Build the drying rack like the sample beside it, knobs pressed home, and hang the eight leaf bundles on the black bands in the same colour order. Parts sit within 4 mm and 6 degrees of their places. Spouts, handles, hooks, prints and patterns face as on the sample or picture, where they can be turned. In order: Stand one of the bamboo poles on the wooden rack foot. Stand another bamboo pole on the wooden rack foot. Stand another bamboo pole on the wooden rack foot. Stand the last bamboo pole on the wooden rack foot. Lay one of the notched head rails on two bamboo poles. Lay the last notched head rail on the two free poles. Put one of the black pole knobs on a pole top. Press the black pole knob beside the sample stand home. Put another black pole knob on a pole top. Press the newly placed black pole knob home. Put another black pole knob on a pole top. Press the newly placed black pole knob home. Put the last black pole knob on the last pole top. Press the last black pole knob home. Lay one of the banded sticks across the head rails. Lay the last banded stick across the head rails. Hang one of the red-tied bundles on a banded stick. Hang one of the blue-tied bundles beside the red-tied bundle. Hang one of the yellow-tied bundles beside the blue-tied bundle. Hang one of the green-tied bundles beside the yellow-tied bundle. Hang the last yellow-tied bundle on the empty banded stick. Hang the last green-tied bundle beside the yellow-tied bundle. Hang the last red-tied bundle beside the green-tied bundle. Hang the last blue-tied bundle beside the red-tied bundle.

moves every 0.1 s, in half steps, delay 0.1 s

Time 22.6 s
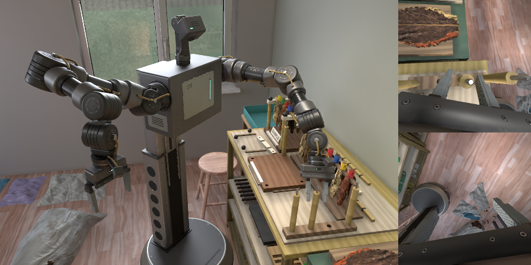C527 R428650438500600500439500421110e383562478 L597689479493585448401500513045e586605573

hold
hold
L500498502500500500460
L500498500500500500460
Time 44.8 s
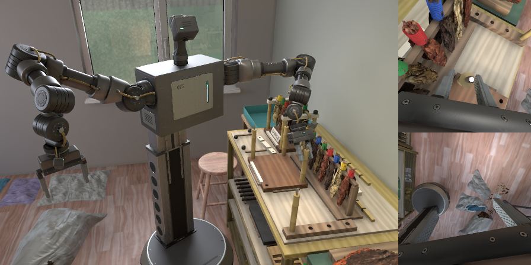C527 R389650453500600500421500438110e355562502 L610691553521584450408500461045e621611641

hold
hold
L500500500
hold
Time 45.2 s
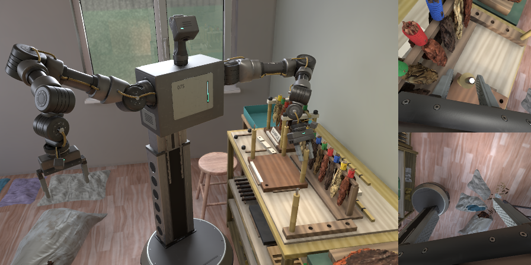C527 R389650453500600500421500438110e355562502 L610691553521585451408500461045e621610641

hold
L500478500
L500450500e498466502
L500420500
L500406500
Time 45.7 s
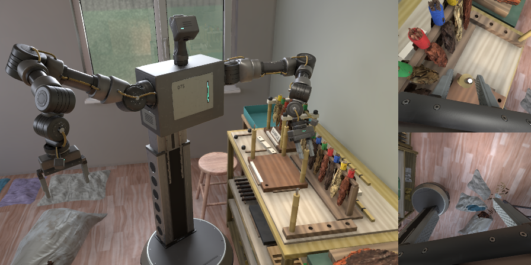C527 R389650453500600500421500438110e355562502 L610686553521584451408500461045e621607641

L498420498
L498446492502504500500
L488470468506514502500
L474482438508524504500
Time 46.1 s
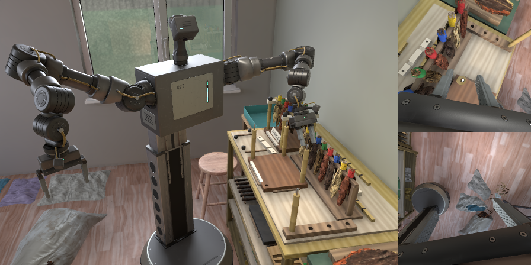C527 R389650453500600500421500438110e355562502 L609670553521585451408500462045e620599641

L459490406512536504500e503470396
L449494386514544502500e497468374
L445496376516548502500e487472358
L443500378516548502500e477480358
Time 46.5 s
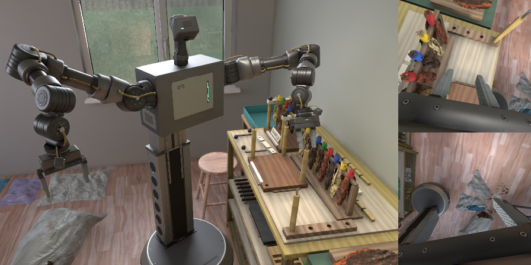C527 R389650453500600500421500438110e355562502 L602667535507589454401500485045e621593622

L445500380516548500500e463482354
L447500382514548498500e449482354
L447500380514548496500
L449502380514548496500
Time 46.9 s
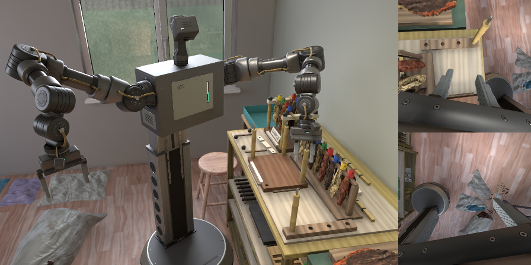C527 R389650453500600500421500438110e355562502 L591667510493594466402499520045e613589591

L449502382514548494500
L455500390512544492500
L465500414510534492500
L478498442506522494500
